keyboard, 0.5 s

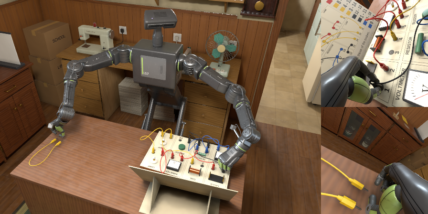R -586 1031 1152, 0 100 0, -86 -1 51, 13, tips 18 27 107, 18 66 108, 7 43 74, -10 40 66, -21 39 59. L 325 988 876, 0 100 3, 91 -1 42, 1, tips 13 -35 124, 17 -55 126, 6 -45 62, -10 -43 56, -22 -42 51. Base. Camera 1827, 1 58 82, 100 -1 0

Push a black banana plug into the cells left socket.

R> a12 f16 s24 x2 thumb 0 3 0 index 0 -2 0 L> r4 s1 z12 thumb -2 28 8 index -5 -33 8 middle 0 2 9 ring 0 2 7 little 1 3 8
